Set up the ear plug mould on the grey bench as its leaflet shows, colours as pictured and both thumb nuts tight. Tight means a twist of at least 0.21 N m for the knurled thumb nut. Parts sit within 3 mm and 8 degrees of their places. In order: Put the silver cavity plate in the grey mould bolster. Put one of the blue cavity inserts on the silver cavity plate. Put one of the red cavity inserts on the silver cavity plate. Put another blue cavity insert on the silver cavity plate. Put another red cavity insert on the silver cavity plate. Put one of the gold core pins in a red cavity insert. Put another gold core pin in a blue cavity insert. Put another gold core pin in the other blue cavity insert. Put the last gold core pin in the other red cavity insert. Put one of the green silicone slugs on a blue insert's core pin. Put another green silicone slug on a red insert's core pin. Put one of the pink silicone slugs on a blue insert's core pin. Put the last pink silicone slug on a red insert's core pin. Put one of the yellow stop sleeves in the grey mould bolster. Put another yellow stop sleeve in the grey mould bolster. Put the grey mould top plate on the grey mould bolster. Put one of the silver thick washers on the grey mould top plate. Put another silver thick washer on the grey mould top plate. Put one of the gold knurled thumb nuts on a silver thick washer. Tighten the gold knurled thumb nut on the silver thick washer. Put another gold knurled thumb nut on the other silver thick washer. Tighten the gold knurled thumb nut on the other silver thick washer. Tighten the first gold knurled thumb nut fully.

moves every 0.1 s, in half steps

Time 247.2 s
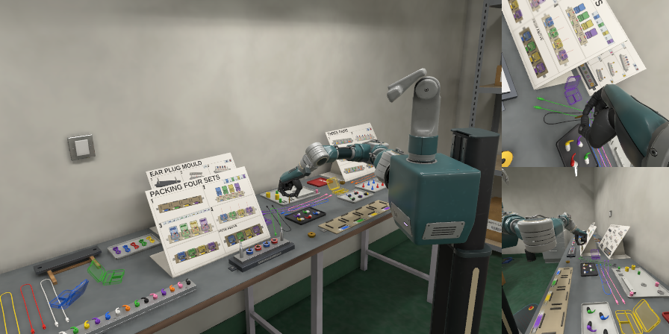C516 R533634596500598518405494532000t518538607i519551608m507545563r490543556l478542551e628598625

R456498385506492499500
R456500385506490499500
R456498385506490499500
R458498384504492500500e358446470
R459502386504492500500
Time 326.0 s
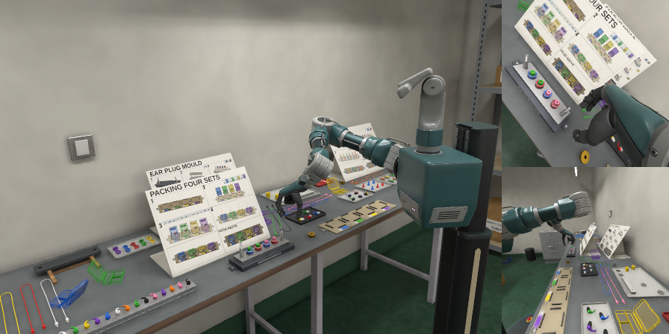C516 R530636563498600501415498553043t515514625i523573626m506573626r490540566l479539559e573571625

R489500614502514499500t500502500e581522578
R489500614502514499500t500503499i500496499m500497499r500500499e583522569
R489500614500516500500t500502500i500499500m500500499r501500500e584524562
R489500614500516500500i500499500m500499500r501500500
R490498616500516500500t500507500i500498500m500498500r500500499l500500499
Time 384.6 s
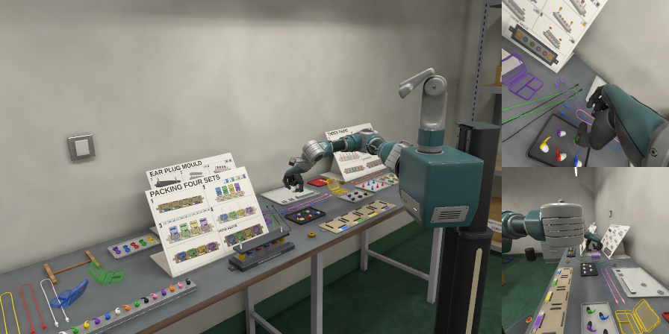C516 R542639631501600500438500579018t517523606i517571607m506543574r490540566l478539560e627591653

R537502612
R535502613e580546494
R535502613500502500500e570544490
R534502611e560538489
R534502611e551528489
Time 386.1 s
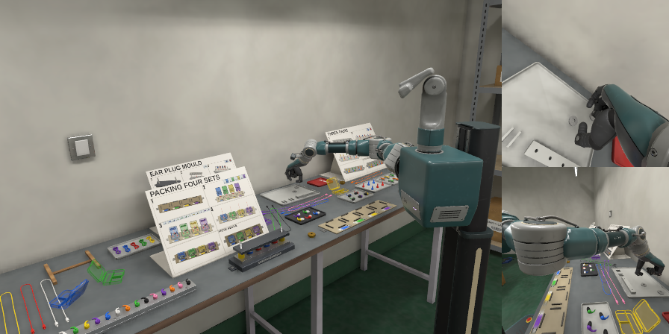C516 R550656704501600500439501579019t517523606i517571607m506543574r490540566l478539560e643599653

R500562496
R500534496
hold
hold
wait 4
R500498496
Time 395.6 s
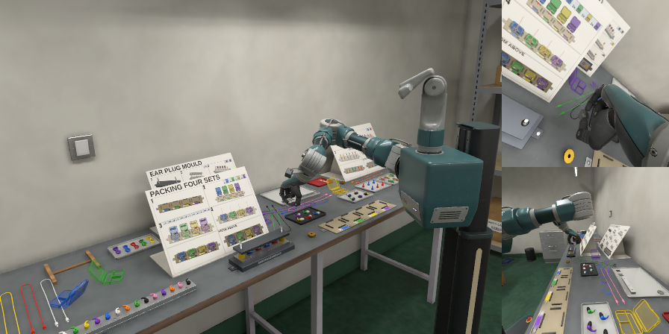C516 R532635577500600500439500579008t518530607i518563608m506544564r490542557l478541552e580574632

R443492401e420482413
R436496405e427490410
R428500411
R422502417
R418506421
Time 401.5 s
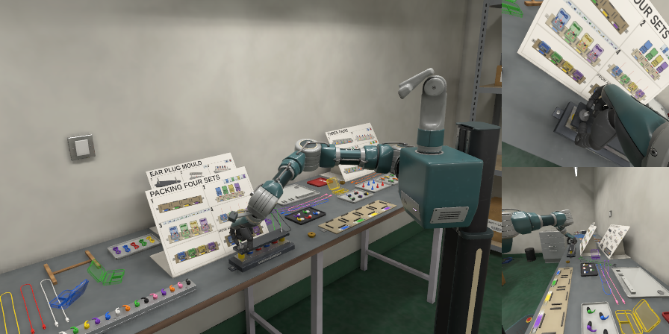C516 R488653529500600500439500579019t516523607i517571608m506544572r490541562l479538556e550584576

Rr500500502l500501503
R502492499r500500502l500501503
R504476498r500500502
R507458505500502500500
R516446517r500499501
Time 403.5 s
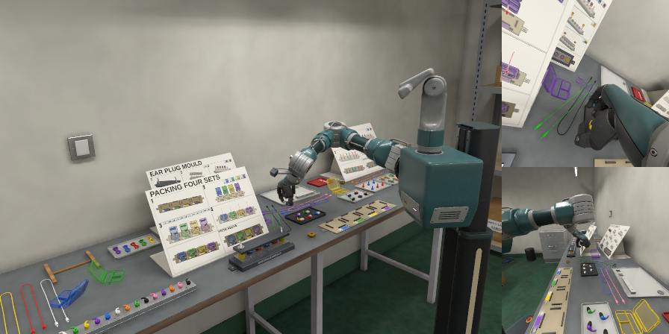C516 R532641600499600499465500594019t516523607i517571608m506544574r490540566l478539560e591579641

R565500597502512499500
R566500599502512499500
R567500600500514500500
R567498600500512500500
R566500599500512500500
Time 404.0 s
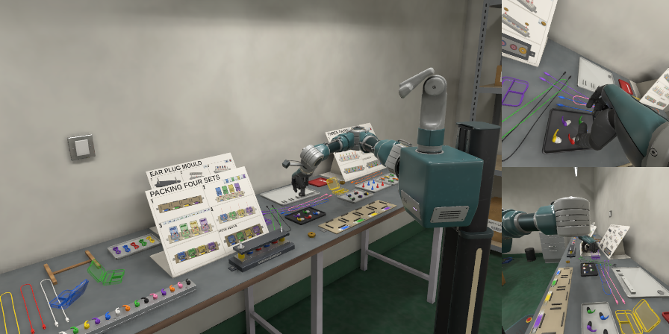C516 R548641626499600500475500597019t516523607i517571608m506544574r490540566l478539560e620588652

R566500599502512499500
R566500599502514499500e611552500
R566500599502512499500
R566500599500512500500
R566500599500512500500
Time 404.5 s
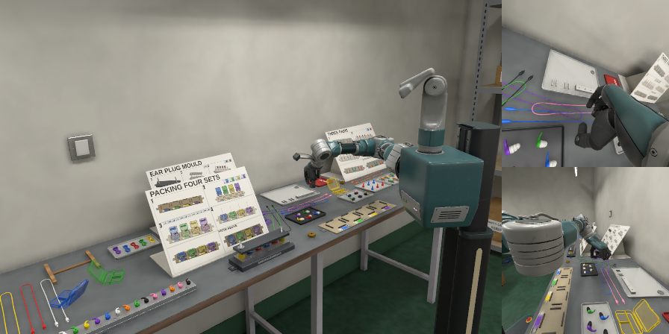C516 R564641652500600500485500599019t516523607i517571608m506544574r490540566l478539560e647600652

R566500599500514500500
R562500601503512501500e569532477
R559498602503512501500e554530478
R543498606502512499500
R518500611500510500500
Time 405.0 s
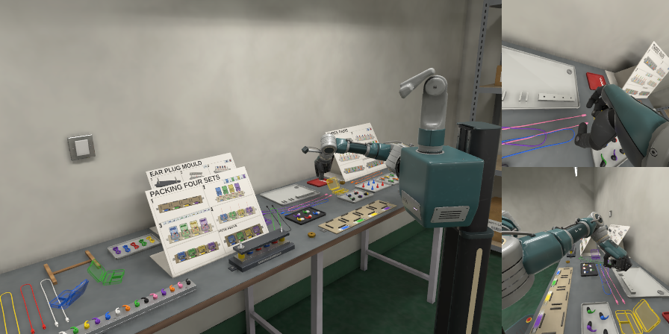C516 R579641678500600500496500600019t516523607i517571608m506544574r490540566l478539560e662606648

R486500609
R456498605503504501500
R434496598e417472526
R425498594
R425506589
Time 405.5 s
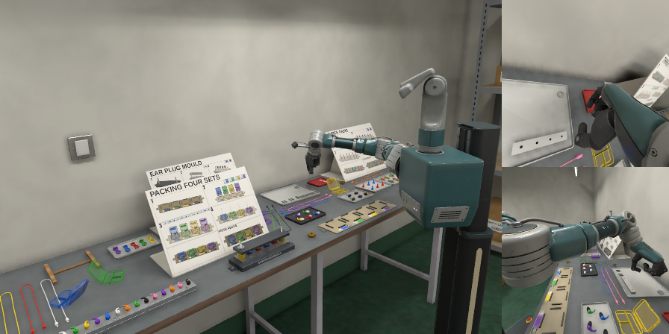C516 R568641705500600499499501600019t516523607i517571608m506544574r490540566l478539560e648600652

R430524585
R444550566
R466580538503500501500
R486588512
R496574500
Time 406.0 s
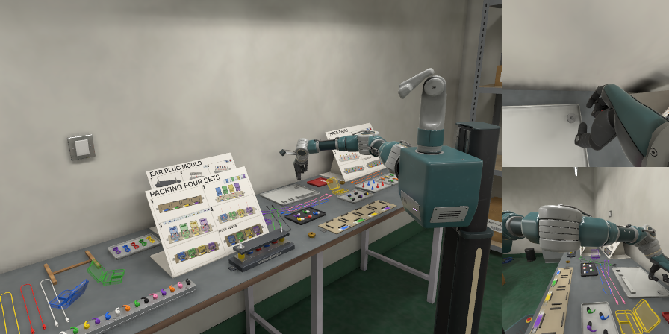C516 R557656720501600500499500600019t516523607i517571608m506544574r490540566l478539560e630593654

R498546496
R500520496
hold
hold
R503498496
hold
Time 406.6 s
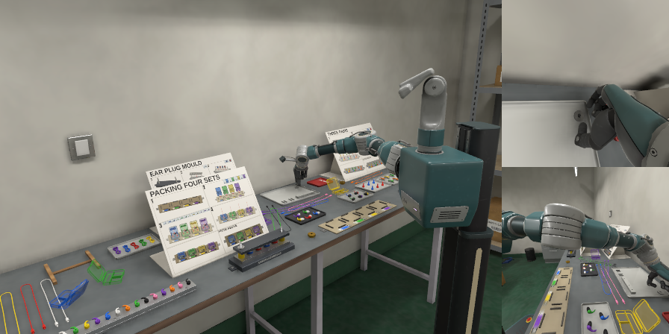C516 R556662720500600500499500600019t516523607i517571608m506544574r490540566l478539560e628593653

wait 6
R501496497
hold
hold
R503498496
hold
R503506496
R501522497
R498528496
R498520496
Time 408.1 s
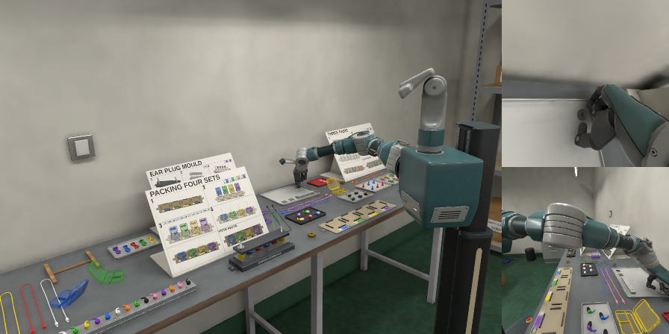C516 R556666719500600500499500600019t516523607i517571608m506544574r490540566l478539560e626592653

R502510495
R503504489
R503504485
R503504480
R505502484
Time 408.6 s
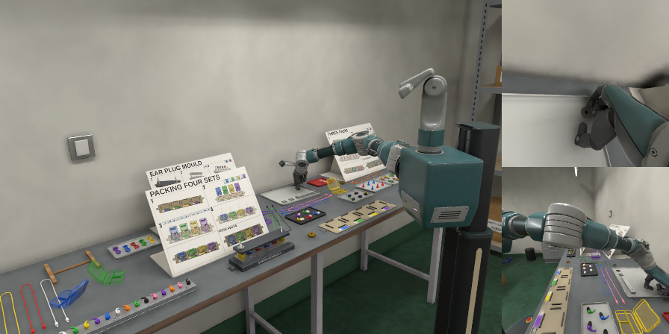C516 R555668717500600501499499600019t516523607i517571608m506544574r490540566l478539560e627593653

hold
hold
R504500498
Ri500499500
hold
hold
R503498496
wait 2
R503500501
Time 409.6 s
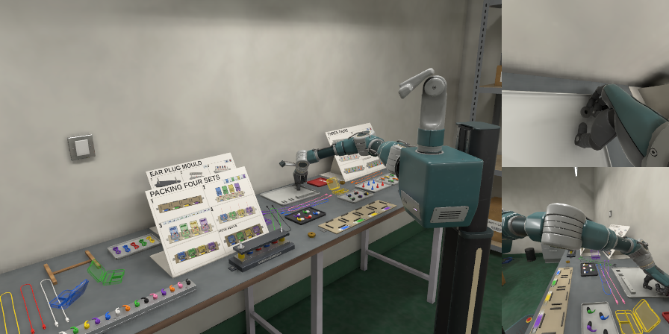C516 R556668717500600500499500600019t516522607i517571607m506544574r490540566l478539560e628593653

R505502504
R505502504
Ri500501501
Ri500502501
Rt501501500
Ri499503501
Rt501505500i500496501
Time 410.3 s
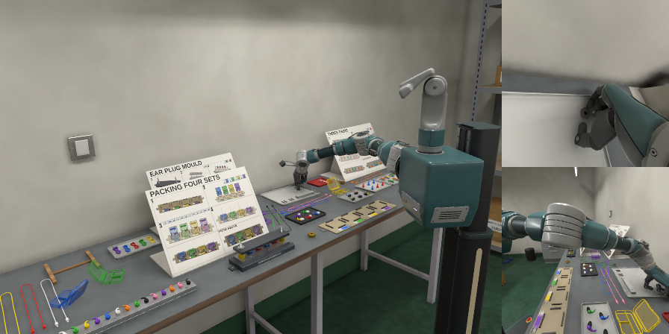C516 R556668717500600500499500600018t517523606i517569607m506544574r490540566l478539560e627593653

hold
Rt500505500i500496501
Rt500503500i500495500
Ri501495500
Rt500502500
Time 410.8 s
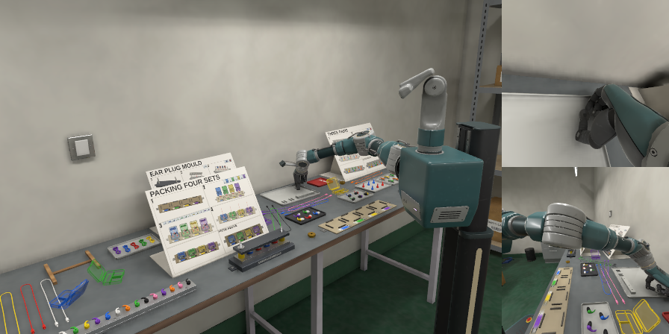C516 R556668718500600500499500600010t518529606i518563607m506544574r490540566l478539560e627593653

Rt500503500i500495500
Rt499500500i499500500
Rt500501499i500498499m500500499r500500499l501500499
Rt500502498i500497498m500500497r500500497l501500497
R503496496
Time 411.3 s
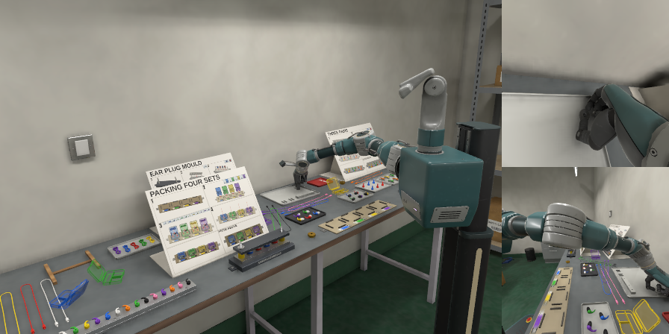C516 R556668718500600500499500600008t517529606i518563607m506544572r490540564l479539558e627593653

R503488496t501503499i501496499m500500497r500500497
R504476498t500503499m500500497r500500497l500500498
R504468498m500500497l500500498
R503460496m500500497r500500497l500501498
R503452496m500500497l501501498
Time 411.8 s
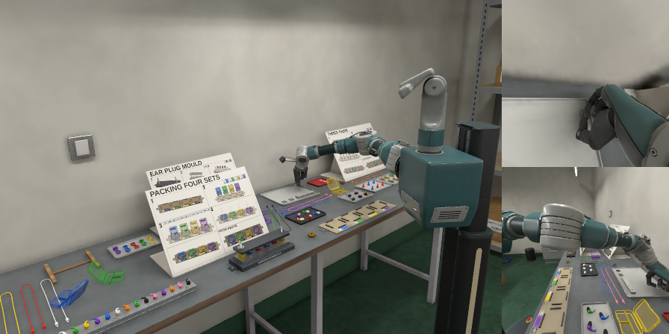C516 R556661717500600500499500600008t518530607i518563608m506544567r490540560l479540555e629593654

R503456496
Rm500501498r500501499l500501498
R501492497
hold
Rr500501499
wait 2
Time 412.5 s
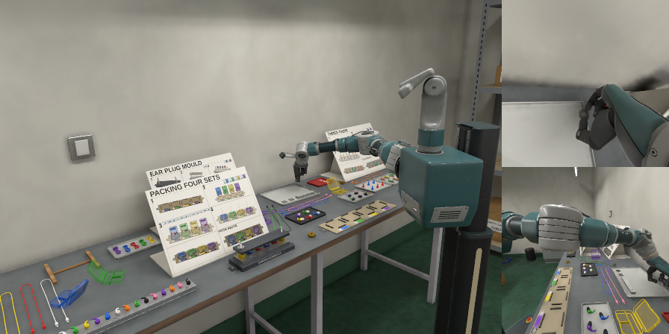C516 R556657718500600500499500600008t518530607i518563608m506545565r490541558l478541552e631593654

hold
hold
R503472496
R501444493
R498424471500496500500
R493424445499494498500
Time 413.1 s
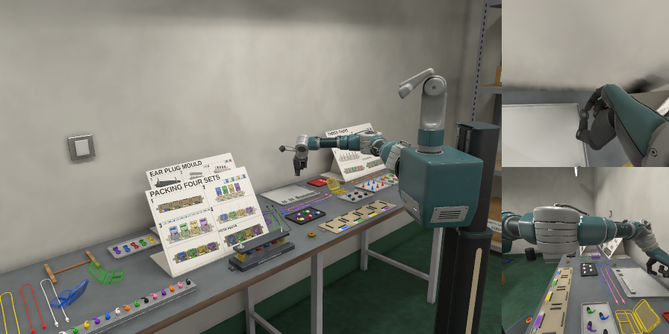C516 R555646714500600500497500600008t518530607i518563608m506545565r490541558l478541552e633593654

R486444414499490498500
R480472393500488500500
R478492382500486500500
R477498381499486498500
R477498381497486499500
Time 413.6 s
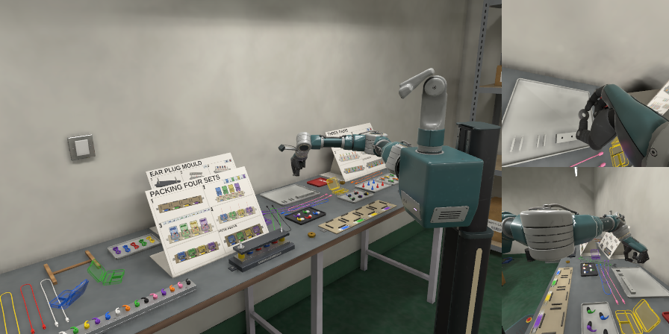C516 R550640688500600501487499599008t518530607i518563608m506545565r490541558l478541552e638594654

R476498382498486501500
R477498381498486501500
R477498379499486498500
R477498379499486498500
R477498381499486498500
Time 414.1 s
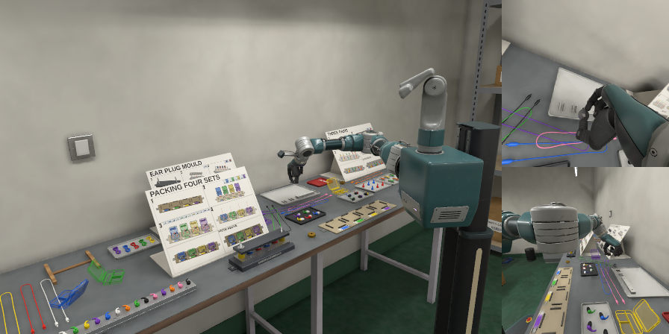C516 R544640658500600500475500597008t518530607i518563608m506545565r490541558l478541552e633592654

R478498382498486501500
R478498382498486501500
R477498381500486500500
R476496382499486498500
R476496382499486498500e424466481
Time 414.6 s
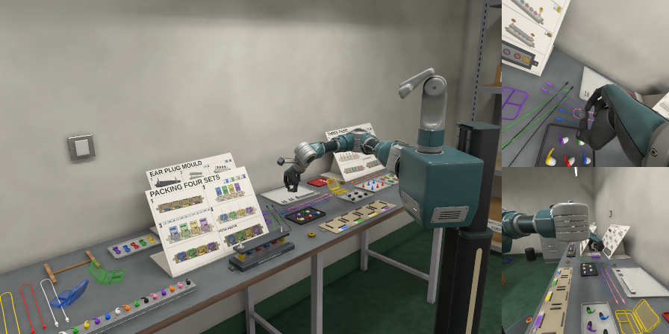C516 R538640628500600500463500593008t518530607i518563608m506545565r490541558l478541552e618589652

R477496383500488500500e422460480
R479494384500488500500e418464473
R480500381499486498500e414472466
R477498383500486500500
R477496383500486500500
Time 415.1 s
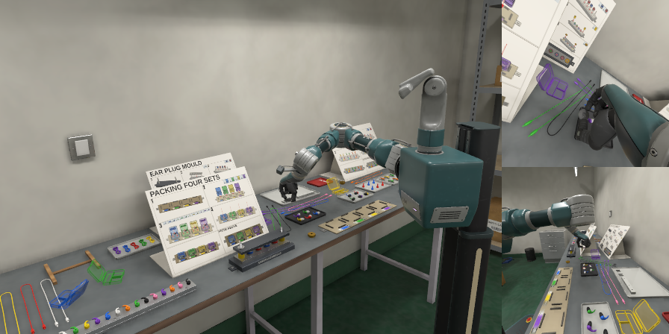C516 R532639599500600500453500588008t518530607i518563608m506545565r490541558l478541552e596580644

R478496382498486501500
R477496381498486501500
R478496382500486500500e417480429
R477496383500486500500
R478500387500486500500
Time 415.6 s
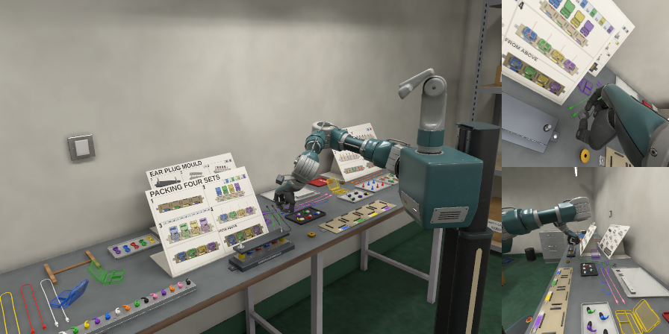C516 R527639569500600500443500582008t518530607i518563608m506545565r490541558l478541552e573576626

R481508397498488501500
R489524431498492501500
R495536469e480514475
R501530493
hold
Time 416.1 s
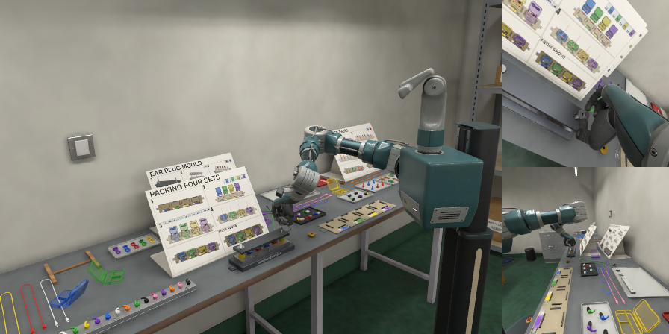C516 R524645557500600499439501579008t518530607i518563608m506545565r490541558l478541552e564578614

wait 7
R502500499
hold
hold
hold
R500508500
R498518501
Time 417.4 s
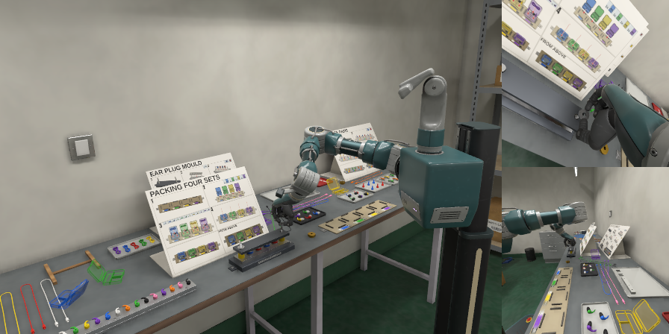C516 R524646557500600499439501579008t518530607i518563608m506545565r490541558l478541552e564578615

R498520501
R500514500
R501506497
hold
hold
hold
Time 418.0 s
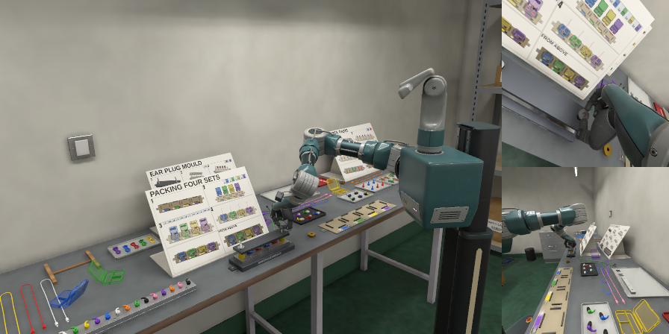C516 R524649557500600499439501579008t518530607i518563608m506545565r490541558l478541552e564580614

R502508499
R502516499
R502520499
R502516499
hold
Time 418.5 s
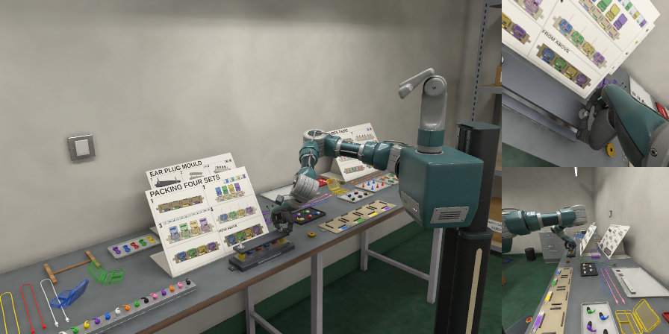C516 R524652558500600499439501579008t518530607i518563608m506545565r490541558l478541552e563582614

hold
R501500497
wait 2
Rt500501499i500498499
Rt501500500i500499500
R502500499t500499500i500501500
Rt500498500i500502500
Rt500497501i500503500
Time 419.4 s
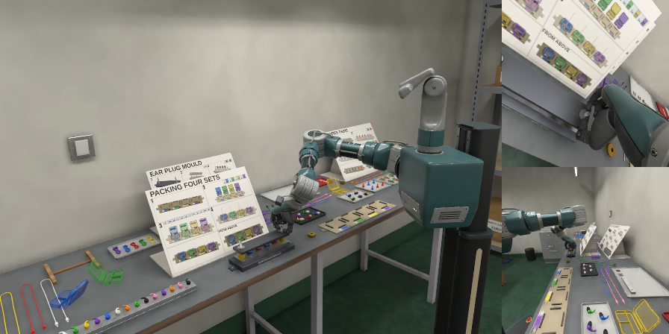C516 R524653558500600499439501579010t518529607i518564608m506545565r490541558l478541552e563583614

Rt500496500i500504500
Rt499494500i499506500m500499504r500500502l500499502
Ri499505500m500500506
Rm500500506r500499506l501498503
Rm500500505l501498503
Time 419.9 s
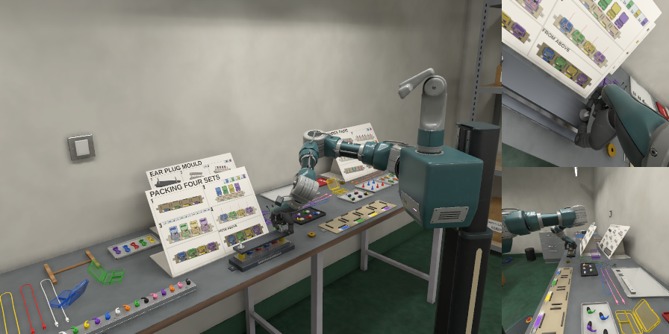C516 R524653558500600499439501579020t517522607i517570608m506544570r490541561l478540555e563583614

Rr500499504l501499503
Rt500501500m500499502r500500502l500500502
R501490497r500500502l500500502
R503476496m500500501
R504458498l500500502
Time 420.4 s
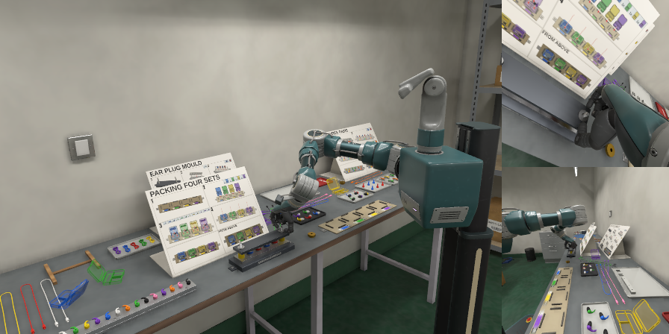C516 R524651557500600499439501579019t517523607i517571608m506543574r490540566l479539559e563582614

R504442498e508466502
R502436499
R503438496e509460500
R503456496e507468501
R501476497
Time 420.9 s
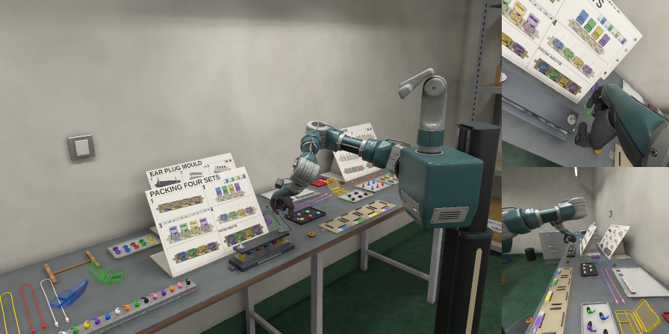C516 R524637557500600499439500579019t517523607i517571608m506544574r490540566l479539560e565573615

hold
R502500499
hold
hold
Rt501498504i499504506m500500505
Rt501489513i500515515m499504522
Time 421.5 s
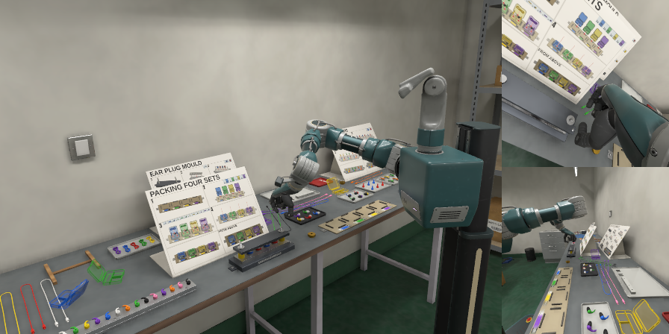C516 R524636557500600499439501579020t517523608i517572609m506544575r490540566l479539560e566572615

Rt502477517i501527516m498526543
Rt498469511i506527509m499552544
Rt498476504i506518502m501555527
Rt498488499i505507499m502538507
Rt499496499i503502500m501517500
